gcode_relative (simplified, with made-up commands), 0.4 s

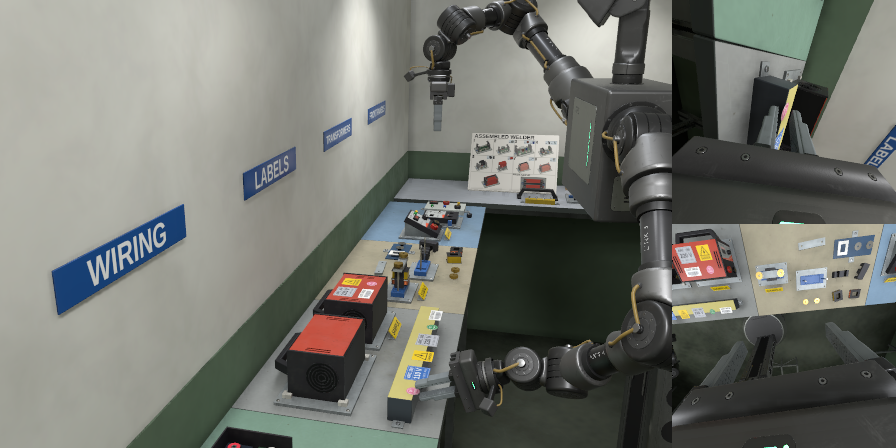R 452 -356 1359, 0 0 -100, 0 -100 0, 110. L 471 338 912, 93 -11 -35, 35 -4 94, 18. Base. Camera 479 1523 1612, 14 -95 -28, -99 -14 -1

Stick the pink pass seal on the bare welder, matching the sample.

T2 G91 G1 X2.0 Y-0.1 Z-0.3
